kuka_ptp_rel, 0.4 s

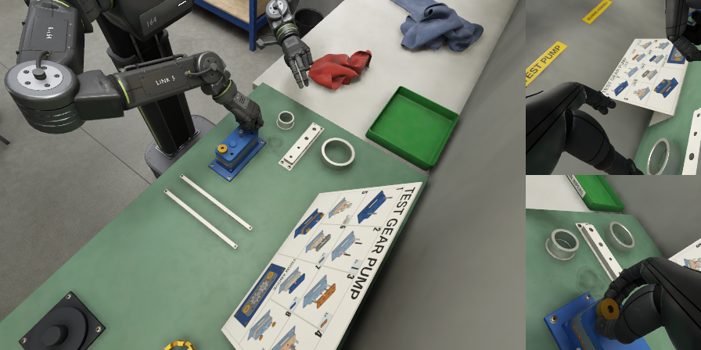R joints 93 45 -107 123 47 -59 71, 479 -90 91, 0 0 -100, 93 37 0, 22, tips 14 22 104, 19 56 104, 5 56 103, -8 34 53, -18 33 48. L joints 102 48 -125 125 -19 -42 95, 539 71 165, 67 -20 -72, -47 64 -61, 80, tips 13 7 104, 20 -85 106, 5 -86 105, -9 -34 55, -19 -34 49. Torso joints 728. Base. Camera 779 -466 690, -25 40 -88, 80 59 4

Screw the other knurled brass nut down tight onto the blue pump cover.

R: PTP_REL {A1 3.28, A2 1.55, A3 -4.02, A4 -10.74, A5 40.96, A6 18.54, A7 -67.83}
R: GRIP(35.0)
R: SET_thumb({thumb_x -2.4, thumb_y -18.8, thumb_z 5.0})
R: SET_index({index_x 1.3, index_y 8.5, index_z 2.6})
R: SET_middle({middle_x 0.0, middle_y 8.8, middle_z 2.4})
R: SET_ring({ring_x 0.0, ring_y -0.1, ring_z 2.5})
R: SET_little({little_x -0.5, little_y 0.0, little_z 2.1})
L: PTP_REL {A1 -0.44, A2 -0.06, A3 0.01, A4 -0.07, A5 -0.47, A6 -0.20, A7 0.12}
L: GRIP(79.4)
SET_torso({t1 2.6})
